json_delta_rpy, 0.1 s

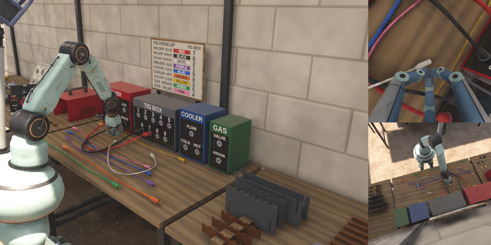R 510 186 71, 27 32 -91, 96 2 29, 4, tips 0 -10 146, 8 5 145, -9 5 146. Base. Camera -529 -1393 782, 68 66 -33, 70 -71 1

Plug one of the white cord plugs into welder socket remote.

{"arm": {"grip": 0.05}}
